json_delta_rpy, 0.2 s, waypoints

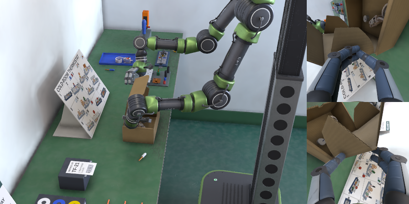R 619 50 985, 15 87 -48, 42 38 82, 61, tips 0 -40 146, 12 38 147, -12 38 146. L 578 268 957, 28 -84 -46, 10 51 -86, 0, tips 0 4 145, 12 -3 146, -12 -3 145. Base. Camera 170 1815 2068, 16 -82 -54, -98 -19 0

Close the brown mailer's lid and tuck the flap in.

{"right": {"position": {"x": -30.4, "y": -0.9, "z": -15.0}, "rotation": {"roll": 1.7, "pitch": -18.8, "yaw": -0.4}, "grip": 0.47, "thumb": {"thumb_x": 0.0, "thumb_y": 1.4, "thumb_z": -0.1}, "index": {"index_x": 0.0, "index_y": 0.1, "index_z": -0.1}, "middle": {"middle_x": 0.0, "middle_y": 0.1, "middle_z": -0.1}}, "left": {"position": {"x": -19.6, "y": -3.9, "z": -20.0}, "rotation": {"roll": -0.6, "pitch": -9.8, "yaw": -0.4}, "thumb": {"thumb_x": 0.0, "thumb_y": -1.3, "thumb_z": -0.3}, "index": {"index_x": 0.0, "index_y": -0.3, "index_z": 0.2}, "middle": {"middle_x": 0.0, "middle_y": -1.8, "middle_z": 0.6}}, "base": {"forward": 0.1, "left": 0.2, "turn_left": 0.0}}
